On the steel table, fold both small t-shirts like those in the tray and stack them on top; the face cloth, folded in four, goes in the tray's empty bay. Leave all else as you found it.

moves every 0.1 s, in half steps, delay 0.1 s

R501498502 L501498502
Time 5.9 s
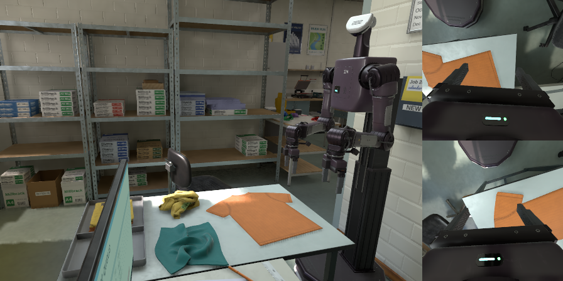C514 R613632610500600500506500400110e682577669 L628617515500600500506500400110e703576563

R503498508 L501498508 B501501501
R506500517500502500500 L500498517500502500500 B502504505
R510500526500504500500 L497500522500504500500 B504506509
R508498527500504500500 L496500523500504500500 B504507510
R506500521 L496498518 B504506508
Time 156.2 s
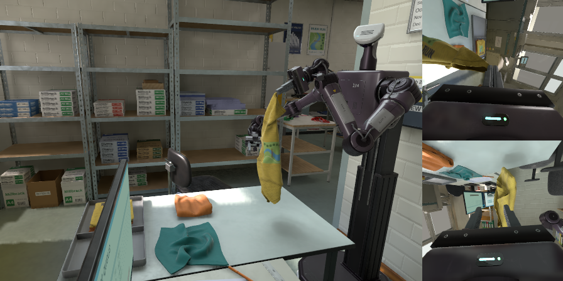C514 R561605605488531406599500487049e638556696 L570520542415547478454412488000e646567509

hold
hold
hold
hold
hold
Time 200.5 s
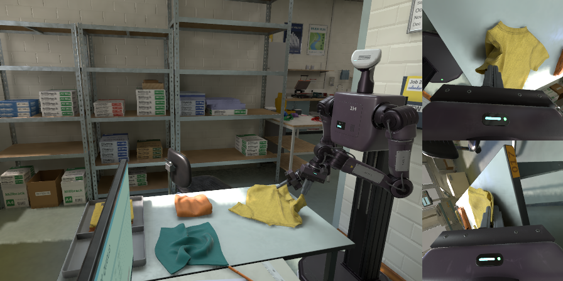C514 R599665617420559509559581493004e692609673 L610637542470595503405469510000e710619529

L538500495502498510500
L537502495500496511500
L535504496500496511500
L531508497501498508500
L529512498502498506500
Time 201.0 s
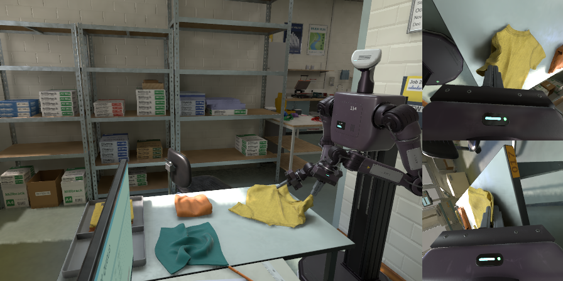C514 R599665617420559509559581493004e692609673 L622638540459591503409459507000e731613522

L525512497500498506500
L520512497
L518512498499498504500
L515510499
L513508500501500504500
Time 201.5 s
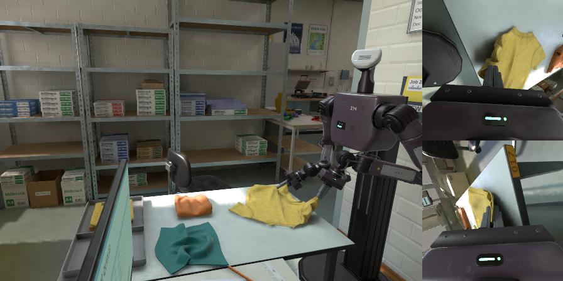C514 R599665617420559509559581493004e692609673 L627642540455589503411455505000e738608517

L509506501501500504500
L507506502
L504504499
hold
hold
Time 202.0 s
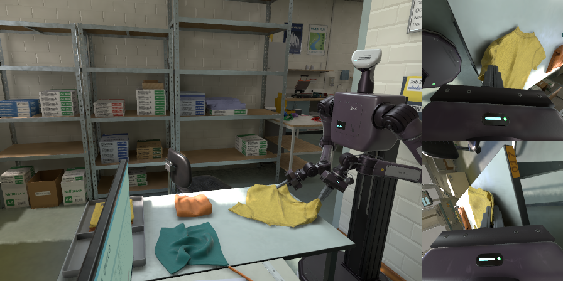C514 R599665617420559509559581493004e692609673 L629644539453588503412453505000e741605516

hold
hold
hold
L499500503
hold
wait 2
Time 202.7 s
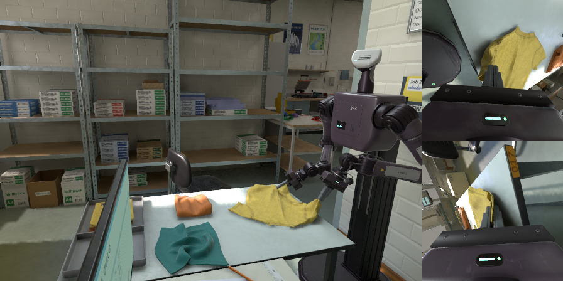C514 R599665617420559509559581493004e692609673 L628644540453588503412453505000e741605515

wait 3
R500500500501500502518
hold
R503498501
hold
hold
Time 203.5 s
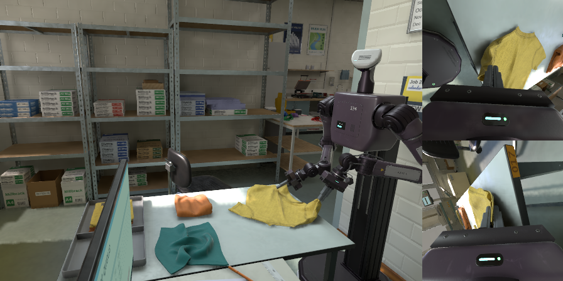C514 R599664617419558509557582494016e692609673 L628644540453588503412453505000e741605515

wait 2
R506506500
hold
R506504500
R506502500
R506500500
R510496498
R516490498
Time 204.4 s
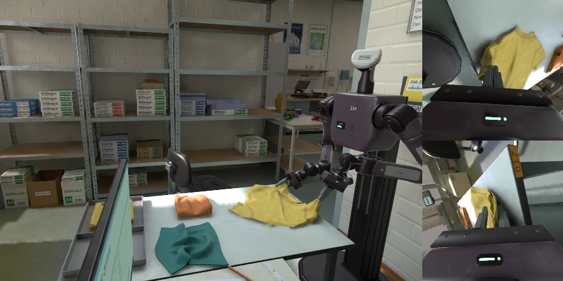C514 R599664617419558510558581494022e693609673 L628644540454588503412453505000e741605515

R521484499
R529478498
R533476499
R533476499500500500500
R530478495
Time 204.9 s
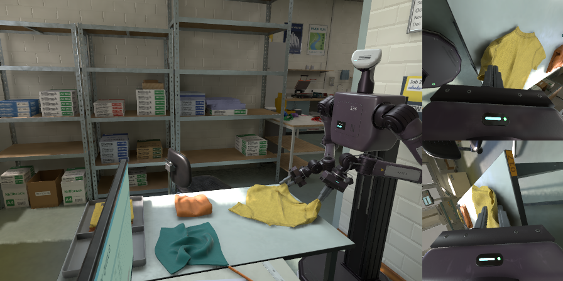C514 R606659616419559509558581494022e697606674 L628644540453588503412453505000e741605515

R529480498e534488494
R527478499500500500500e540484492
R523478498499498498500e526486501
R515478501500490494500
R512478509500482487500
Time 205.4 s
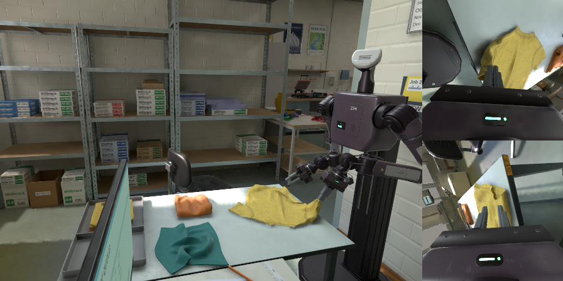C514 R613653615420560508560580495022e704602675 L629644539453588503412453505000e741605515

R509476518500476483500
R507476525500472483500e447446596
R504480524499478485500e443448584
R502490512e470472541
R501496502501498497500
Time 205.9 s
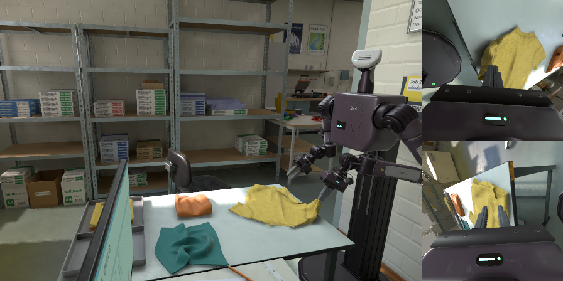C514 R615647620430570492570571508022e695591694 L628644540453588503412453505000e741605515

hold
hold
hold
hold
hold
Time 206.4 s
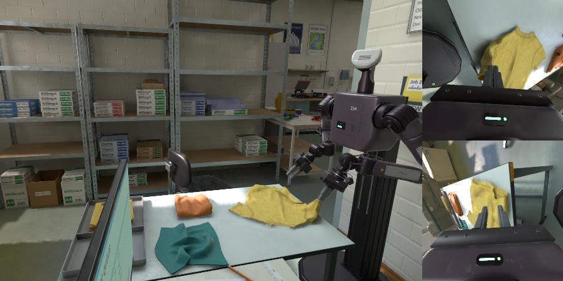C514 R615647620430571492570570508022e695591694 L629644540453588503412453505000e741605515

hold
R501498502497500499512
R498498505497502497500
R494496513494506494500
R490494519488510490500
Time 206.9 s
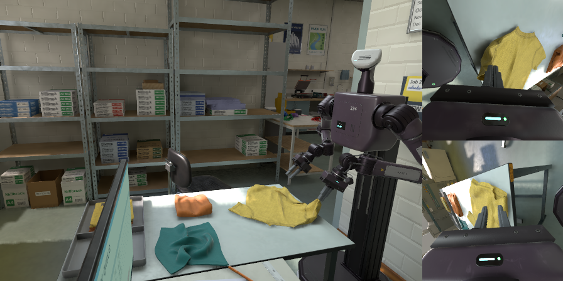C514 R614647621431572492572569506028e694591695 L629644540453588503412453505000e741605515

R483496523484512485500
R477496523483512483500
R475496520483512483500e451430547
R476496515484512485500e472438534
R477498513484512486500e482456521
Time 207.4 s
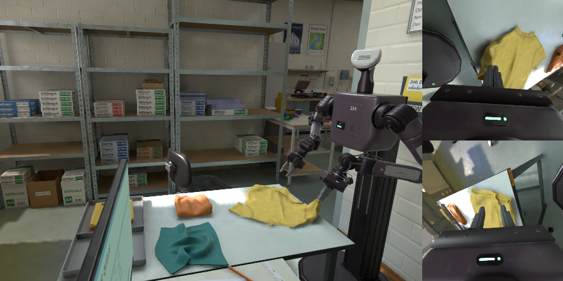C514 R607646628441580487581557486034e681574709 L628644540454588503412453505000e741605515

R478500510486512484500e484480510
R476500509485512482500e484502502
R469502507483512483500e478520493
R462504501482516479500
R456504497479518478500
